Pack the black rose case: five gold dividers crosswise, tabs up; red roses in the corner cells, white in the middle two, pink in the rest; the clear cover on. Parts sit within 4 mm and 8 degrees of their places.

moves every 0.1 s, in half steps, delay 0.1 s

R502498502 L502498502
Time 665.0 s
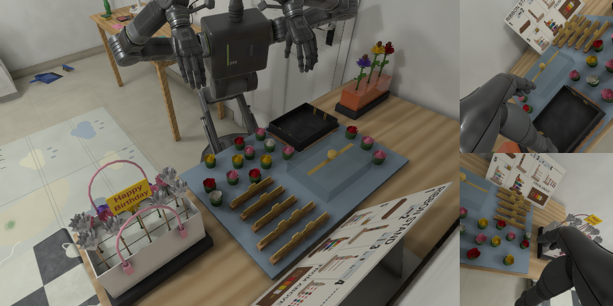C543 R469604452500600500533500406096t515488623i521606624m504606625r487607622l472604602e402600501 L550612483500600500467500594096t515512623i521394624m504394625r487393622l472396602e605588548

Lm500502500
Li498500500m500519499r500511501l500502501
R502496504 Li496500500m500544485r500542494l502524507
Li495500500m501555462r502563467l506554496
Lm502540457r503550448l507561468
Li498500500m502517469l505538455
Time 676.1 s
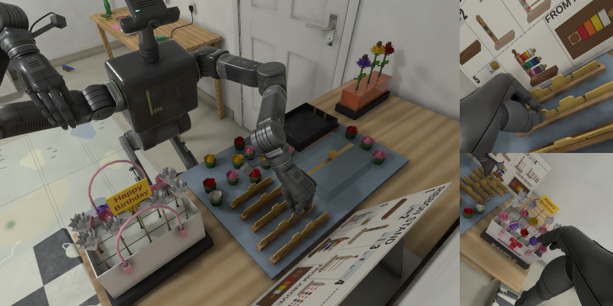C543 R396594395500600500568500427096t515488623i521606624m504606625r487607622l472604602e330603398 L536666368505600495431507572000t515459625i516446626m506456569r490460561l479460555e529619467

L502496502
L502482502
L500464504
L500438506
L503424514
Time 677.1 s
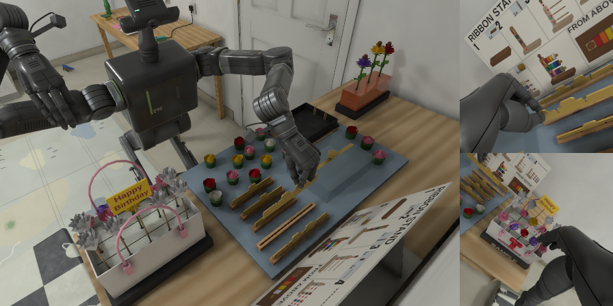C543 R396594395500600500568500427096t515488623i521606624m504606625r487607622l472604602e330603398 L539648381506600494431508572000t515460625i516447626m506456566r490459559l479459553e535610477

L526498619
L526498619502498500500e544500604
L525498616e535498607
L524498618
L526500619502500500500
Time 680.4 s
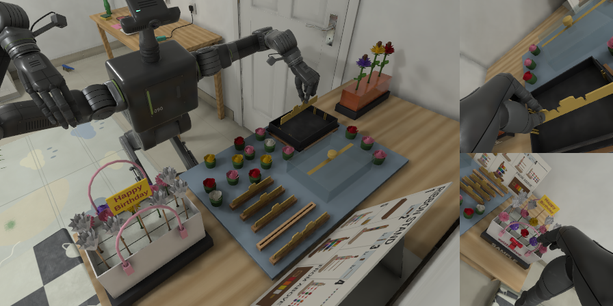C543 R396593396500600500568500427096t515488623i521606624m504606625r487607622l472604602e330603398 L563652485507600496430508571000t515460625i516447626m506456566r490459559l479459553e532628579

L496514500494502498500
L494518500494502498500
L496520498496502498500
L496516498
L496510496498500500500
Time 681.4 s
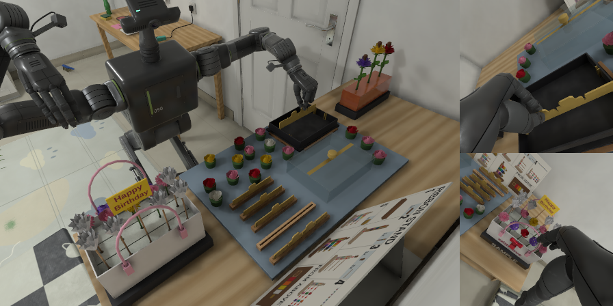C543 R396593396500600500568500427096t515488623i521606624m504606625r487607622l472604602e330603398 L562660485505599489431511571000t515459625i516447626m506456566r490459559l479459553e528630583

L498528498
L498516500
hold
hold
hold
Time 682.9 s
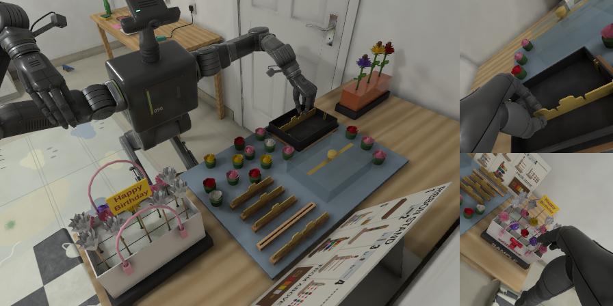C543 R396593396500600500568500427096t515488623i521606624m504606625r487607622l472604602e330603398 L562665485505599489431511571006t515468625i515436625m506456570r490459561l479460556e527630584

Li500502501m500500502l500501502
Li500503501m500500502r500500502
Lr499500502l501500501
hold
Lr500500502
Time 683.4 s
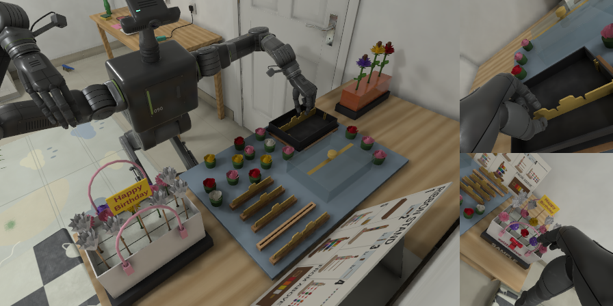C543 R396593396500600500568500427096t515488623i521606624m504606625r487607622l472604602e330603398 L562665485505599489431511571007t515469625i515438626m506457574r490459565l479461559e527630584

hold
Lr500501501
L500496498r500501501
L500482498
L500466498
L500458496
L499458488
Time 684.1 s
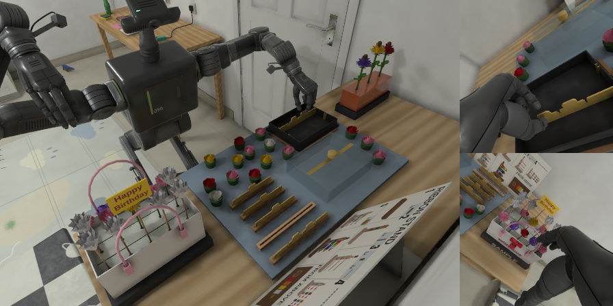C543 R396593396500600500568500427096t515488623i521606624m504606625r487607622l472604602e330603398 L562660485505599489431511571007t515469625i515438626m506457574r490460566l479461559e528629584

L495466461
L490478431
L486490401502500500500
L483496384
L482496376502500500500e570464383
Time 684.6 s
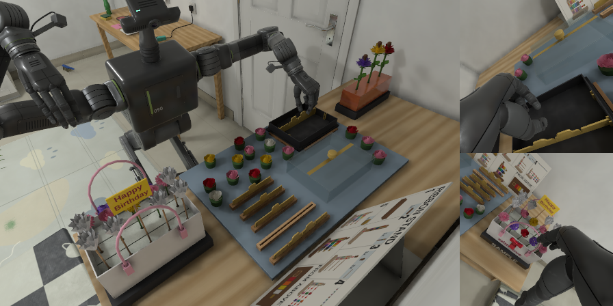C543 R396593396500600500568500427096t515488623i521606624m504606625r487607622l472604602e330603398 L560655467505599490431510571007t515469625i515438626m506457574r490460566l479461559e541625567

L482498376e556460378
L482496376
L482500376500500498500
L482500378502500498500
L482498380
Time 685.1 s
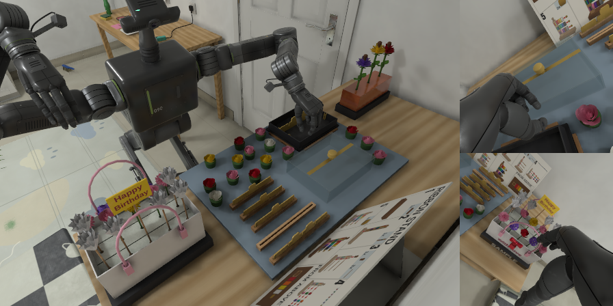C543 R396594396500600500568500427096t515488623i521606624m504606625r487607622l472604602e330603398 L556655437505600492431509572007t515469625i515438626m506457574r490460566l479461559e551617536

L482496378e504482376
L482498380500500500500e494482377
L482498378e484484374
L482498380500500500500e476490378
L482498380e468494381
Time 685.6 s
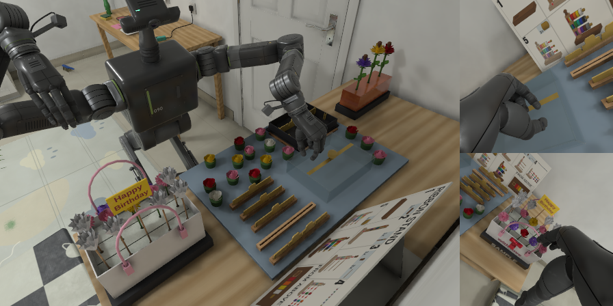C543 R396594395500600500568500427096t515488623i521606624m504606625r487607622l472604602e330603398 L551655406504600493431508572007t515469625i515438626m506457574r490460566l479461559e549613505

L482496380500500498500
L482496380
L484496380
L483496382500500500500
L485498386
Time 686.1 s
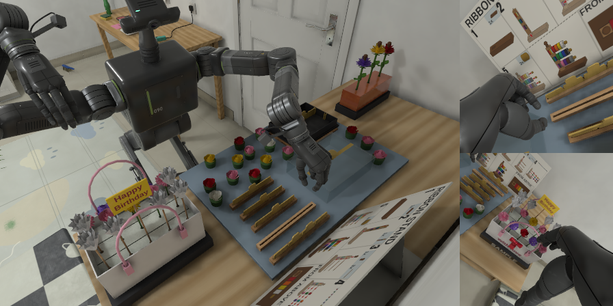C543 R396594395500600500568500427096t515488623i521606624m504606625r487607622l472604602e330603398 L547655379505600494431507572007t515469625i515438626m506457574r490460566l479461559e539613481

L488502403
L490508421
L496514450
L500516474
L503510492
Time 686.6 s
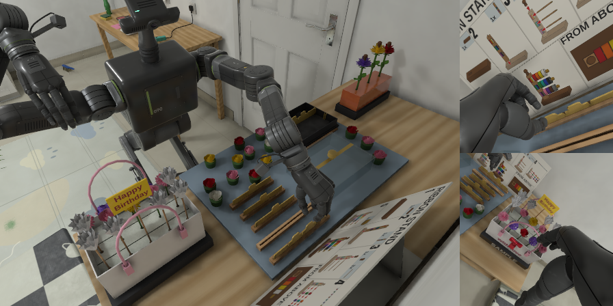C543 R396594395500600500568500427096t515488623i521606624m504606625r487607622l472604602e330603398 L543657358504600495431507572007t515469625i515438626m506457574r490460566l479461559e518617458

hold
hold
hold
hold
hold
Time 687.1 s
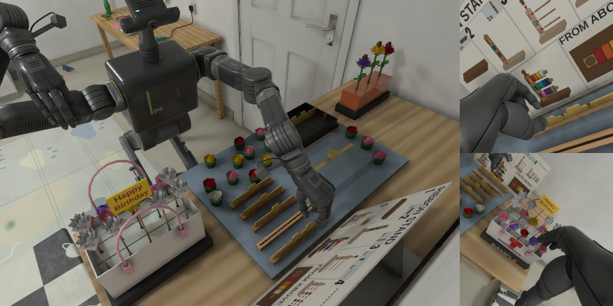C543 R396594395500600500568500427096t515488623i521606624m504606625r487607622l472604602e330603398 L544658357505600494431507572007t515469625i515438626m506457574r490460566l479461559e516618457

L502496506
hold
hold
L502496504
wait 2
L500506504502500500500
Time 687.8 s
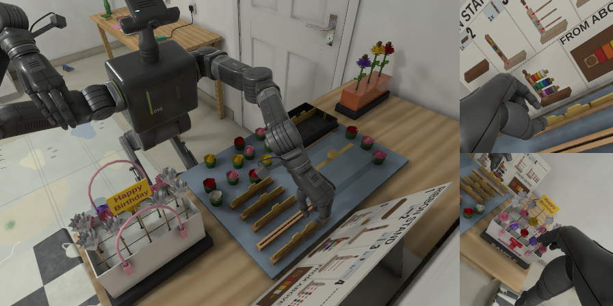C543 R396594395500600500568500427096t515488623i521606624m504606625r487607622l472604602e330603398 L544658358505600494431507572007t515469625i515438626m506457574r490460566l479461559e516618457

L500516504
L498528506500502500500
L498530506t500496500i500503500
L500526506t500493500i501506500
L500518504
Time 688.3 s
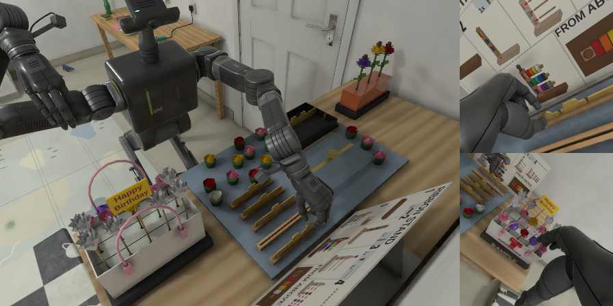C543 R396594395500600500568500427096t515488623i521606624m504606625r487607622l472604602e330603398 L544664358505600495431507572004t515467625i515439626m506457574r490460566l479461559e518620458

L500508502t500493500i501506500
Lt500494500i501506500
Lt500495499i501506499
Lt500495498m500500499
Lt501492497i501506497m500500497r500500497l500499498
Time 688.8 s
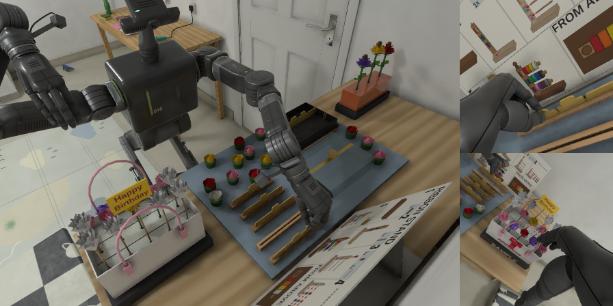C543 R396594395500600500568500427096t515488623i521606624m504606625r487607622l472604602e330603398 L544666358505600495431507572000t515460625i517446626m506457574r490460566l479461559e518621458

Ll500500497
Li501506498m500500497r500500497
Lm500500497r500500497l500500498
hold
Li501507498m500500497r500499498l501499498
hold
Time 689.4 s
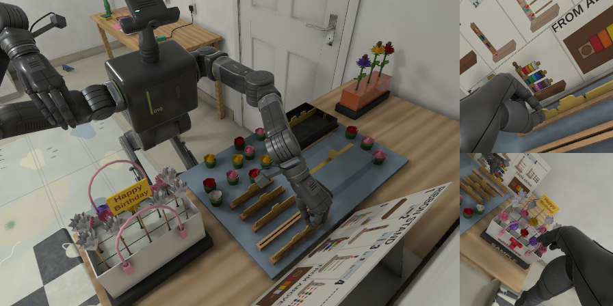C543 R396594395500600500568500427096t515488623i521606624m504606625r487607622l472604602e330603398 L544666358505600495431507572000t515459624i517446626m507456568r490460561l479460555e518621458

L500488504
L500472504m500499499r500499498l500499499e494480496
L500444504
L500416504
L503402516
L507402537
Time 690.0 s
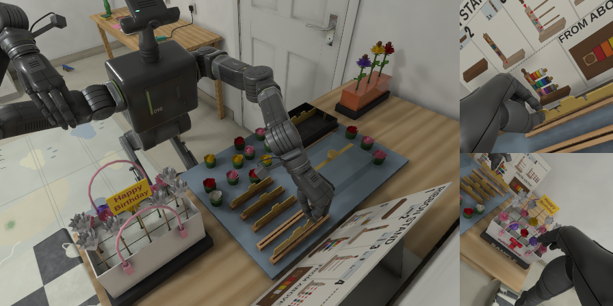C543 R396594395500600500568500427096t515488623i521606624m504606625r487607622l472604602e330603398 L543654358505600495431507572000t515459624i517446626m507455567r490459559l479459553e517614458

L517422564
L521450590e582464581
L527476611502500500500
L526492623
L528498627
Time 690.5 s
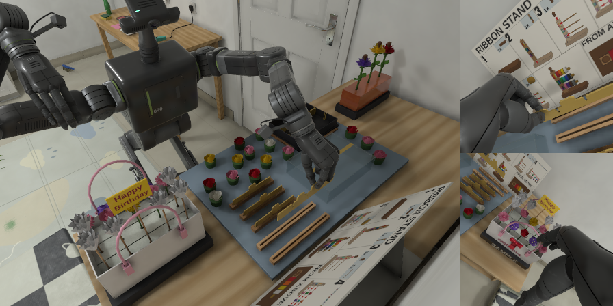C543 R396594396500600500568500427096t515488623i521606624m504606625r487607622l472604602e330603398 L547640374506600495431508572000t515459624i517446626m507455567r490459559l479459553e531607473

L526498627
L528498625e551498613
L528500627502500500500
L528500625
L528500627
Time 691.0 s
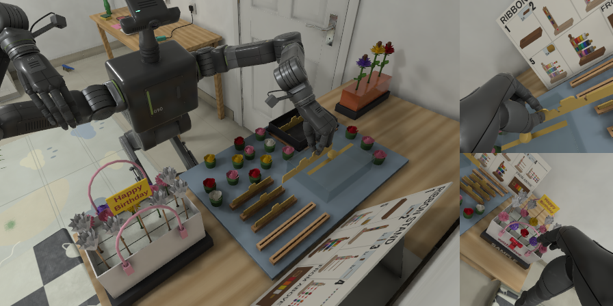C543 R396594395500600500568500427096t515488623i521606624m504606625r487607622l472604602e330603398 L555640407506600495431508572000t515459624i517446626m507455567r490459559l479459553e548607508

L528500625
L528500625502500500500
L528498625e500518620
L528498625
L526498625
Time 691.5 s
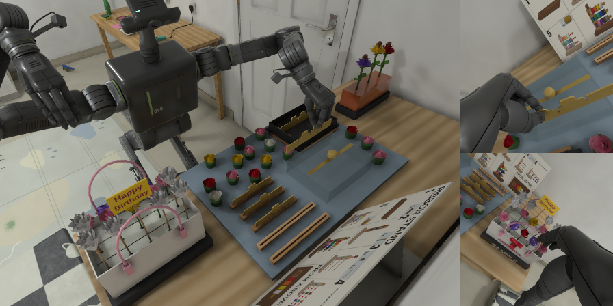C543 R396594396500600500568500427096t515488623i521606624m504606625r487607622l472604602e330603398 L561640435506600496431508572000t515459624i517446626m507455567r490459559l479459553e551612531

L526500625502500500500
L526502621
L525508616
L522520598
L516540572
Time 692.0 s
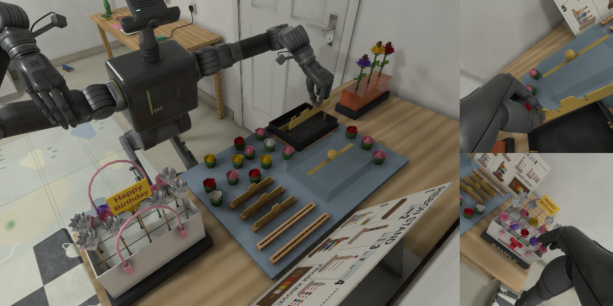C543 R396593396500600500568500427096t515488623i521606624m504606625r487607622l472604602e330603398 L568641465507600496431507572000t515459624i517446626m507455567r490459559l479459553e545620559

L509550541
L503546518
L502528504
L500514500
hold
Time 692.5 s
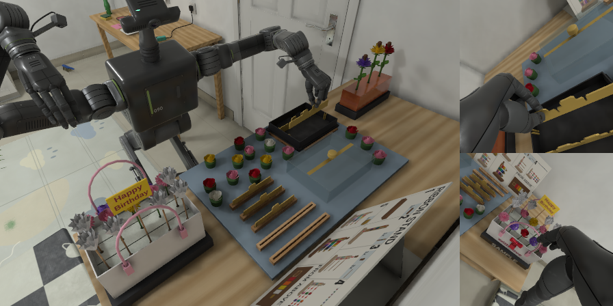C543 R396593396500600500568500427096t515488623i521606624m504606625r487607622l472604602e330603398 L570651475506600496431507572000t515459624i517446626m507455567r490459559l479459553e539625570

Lt502494498
hold
hold
hold
hold
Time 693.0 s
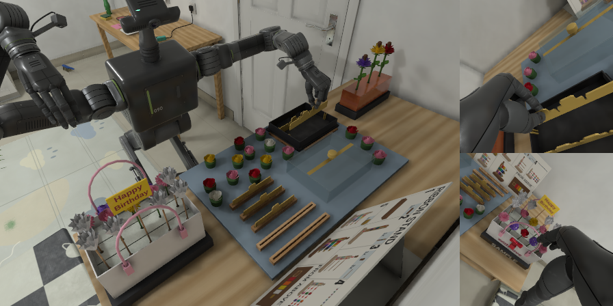C543 R396593396500600500568500427096t515488623i521606624m504606625r487607622l472604602e330603398 L570651475506600497431507572000t516459625i517446626m507455567r490459559l479459553e539625570

L498498496
hold
hold
hold
L500504502496500496500
L500512502495500494500
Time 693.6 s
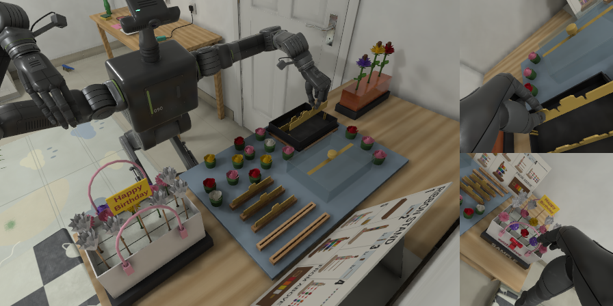C543 R396593396500600500568500427096t515488623i521606624m504606625r487607622l472604602e330603398 L570652474507600496431508572000t516459625i517446626m507455567r490459559l479459553e539625570

L500516502492502495500
L500516502494502496500
L500516500
L498514498
L498512498498500502500
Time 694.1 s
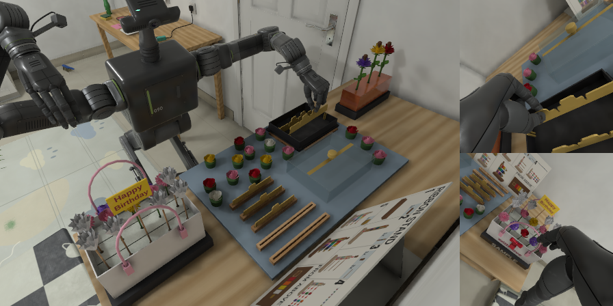C543 R396593396500600500568500427096t515488623i521606624m504606625r487607622l472604602e330603398 L570656475511599492432513572000t516459625i517446626m507455567r490459559l479459553e537626573

L498510500498500504500
L500512502496500506500
L504514502496500506500
L504522502496500506500
L502528500
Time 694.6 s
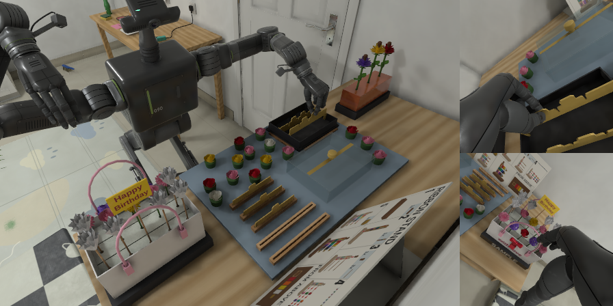C543 R396593396500600500568500427096t515488623i521606624m504606625r487607622l472604602e330603398 L571660475506599489432512572000t516459625i517446626m507455567r490459559l479459553e536626574

L500528500
L498524500
hold
hold
L500498500
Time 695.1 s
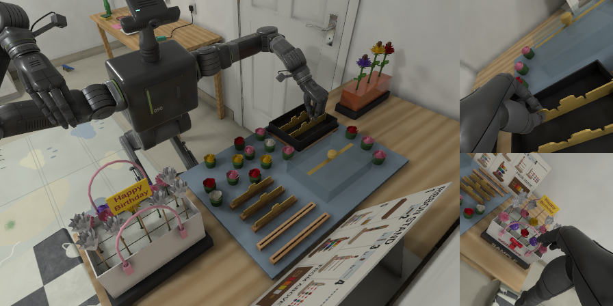C543 R396593396500600500568500427096t515488623i521606624m504606625r487607622l472604602e330603398 L570665475506599489432512572000t516459625i517446626m507455567r490459559l479459553e535627575

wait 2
Lt500497499i500504499
Lt499500500i500501500
Lt500501500i500499500
Lt500501500i500498500
Lt501502500i500497500
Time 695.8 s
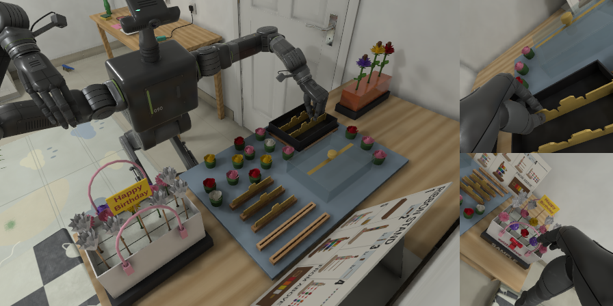C543 R396593396500600500568500427096t515488623i521606624m504606625r487607622l472604602e330603398 L571665475506599489432512572000t515461625i517445626m507455567r490459559l479459553e535627575

Lt501503500i500497500
Lt500508500i499493500m500501503r500500502l500500502
Lm500502504l500502503
Li499496500m500501504
Lm500501503r499500502l500501504
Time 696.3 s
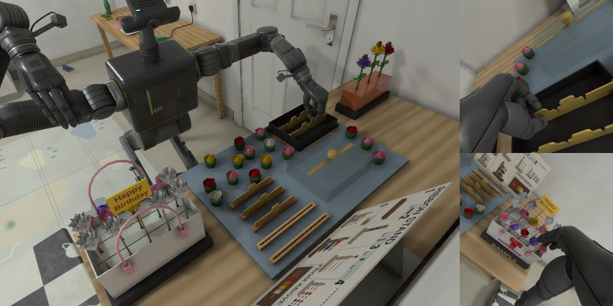C543 R396593396500600500568500427096t515488623i521606624m504606625r487607622l472604602e330603398 L571665475506599489432512572005t515468625i516438626m507457570r491459561l479460556e535627575

Lm500500502l500500502
Li500500499m500500502r500500502l500500502
Lr500500502l501500501
Lm500499502r500500502l501500501
Lr500500502
hold
Lr500501501
L500496500r500501501
L500484500
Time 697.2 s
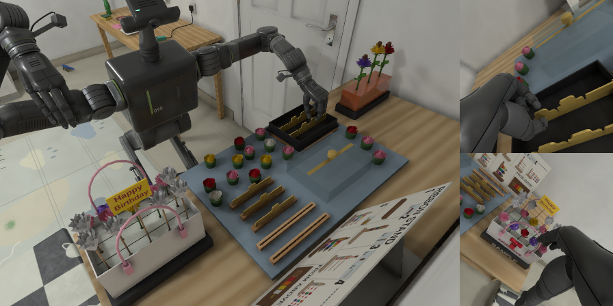C543 R396593396500600500568500427096t515488623i521606624m504606625r487607622l472604602e330603398 L571665475506599489432512572007t515469625i516437625m507456574r490459565l479461559e535627575

L500468500
L498458498
L493458491
L476466470
L458476446502500500500
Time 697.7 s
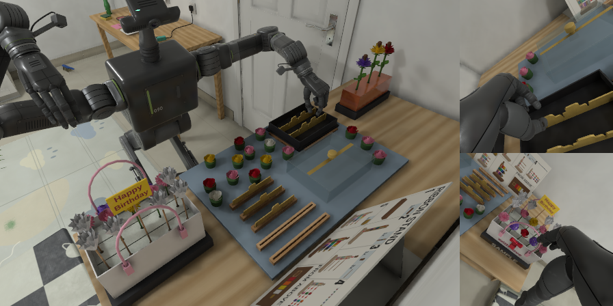C543 R396593396500600500568500427096t515488623i521606624m504606625r487607622l472604602e330603398 L570657474506599489432512572007t515469625i516437625m507456574r490460566l479461559e536626574

L442486423
L433494408502498500500e549472414
L426498402502498500500e548466402
L424498401502500500500e541462389
L424500403e534466382
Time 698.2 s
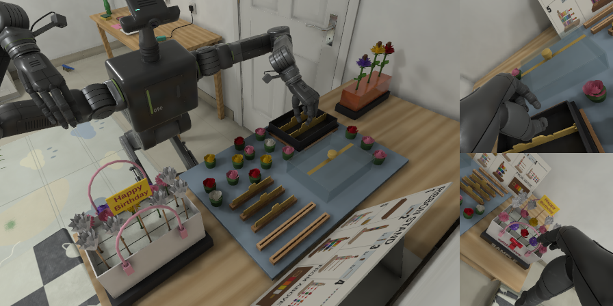C543 R396594396500600500568500427096t515488623i521606624m504606625r487607622l472604602e330603398 L552655451506599491431511572007t515469625i516437625m507456574r490460566l479461559e548619551

L426498404502500500500
L426498404
L426498404502500500500
L426498404502500502500e496474371
L425500406e483474368
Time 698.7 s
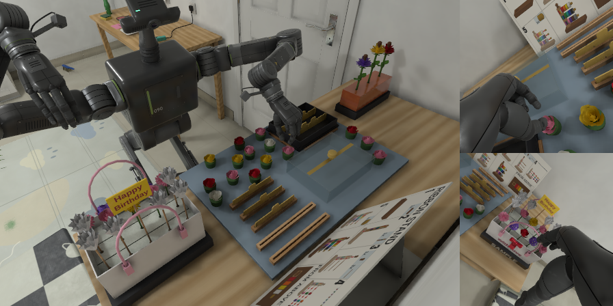C543 R396594396500600500568500427096t515488623i521606624m504606625r487607622l472604602e330603398 L536655430506600492431509572007t515469625i516437625m507456574r490460566l479461559e551614526

L424498403502500500500
L425498406
L425498406502500500500
L431498412e453490392
L440502423e453492410
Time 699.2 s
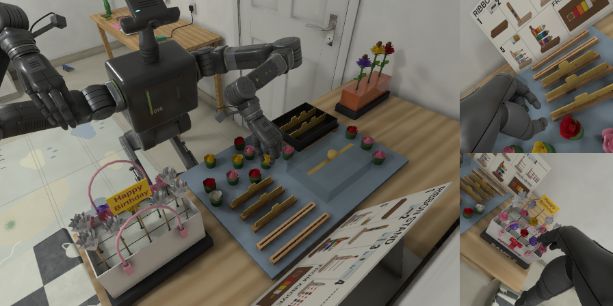C543 R396594395500600500568500427096t515488623i521606624m504606625r487607622l472604602e330603398 L517655406505600495431507572007t515469625i516437625m507456574r490460566l479461559e545609495

L451508440500500500500e460496430
L469514461
L484518481
L495510494
L498504500
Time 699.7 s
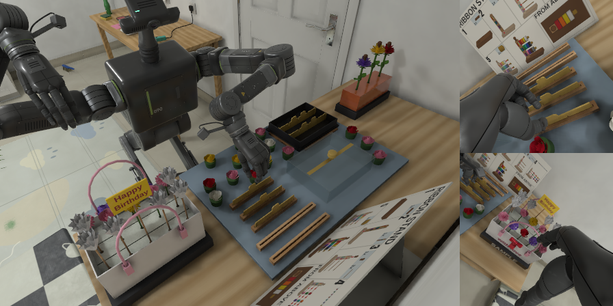C543 R396594395500600500568500427096t515488623i521606624m504606625r487607622l472604602e330603398 L508658394505600496431507572007t515469625i516437625m507456574r490460566l479461559e536609479

hold
hold
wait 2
L502496506
hold
hold
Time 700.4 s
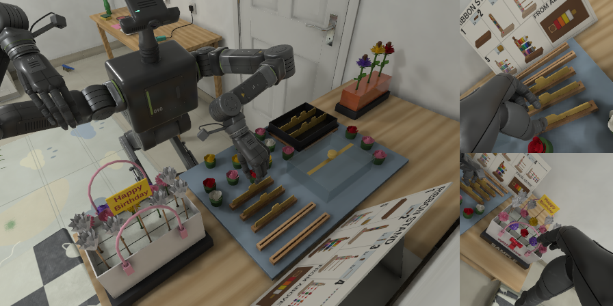C543 R396594395500600500568500427096t515488623i521606624m504606625r487607622l472604602e330603398 L508658394505600495431507572007t515469625i516437625m507456574r490460566l479461559e536609479

hold
L500506502
L498516502
L496528502
L498530502t500496499i500501500
L500526502t500494500i500504501
